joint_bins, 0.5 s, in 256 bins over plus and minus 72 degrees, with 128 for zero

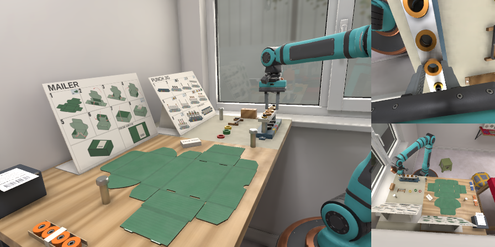R joints 36 -22 116 0 85 56, 363 -220 95, 0 0 -100, 100 -4 0, 34. Camera 228 881 331, 46 -85 -27, -89 -46 -7

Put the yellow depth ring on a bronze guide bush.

128 128 126 128 130 128 114
